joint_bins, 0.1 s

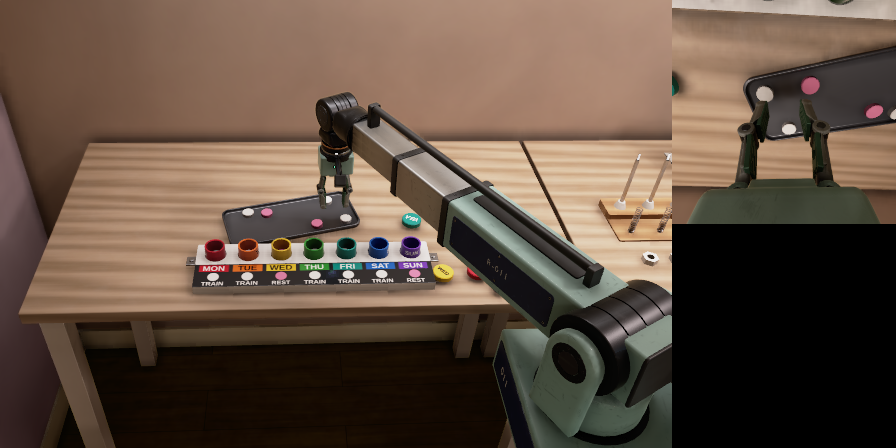R joints 61 88 127 127 0 -88 23, 393 -626 917, 0 0 -100, 100 10 0, 38. Torso joints 684. Base. Camera 467 568 1842, -5 -77 -64, -100 4 3

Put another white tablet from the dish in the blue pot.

129 127 134 134 128 129 123 102 128 128 128 128
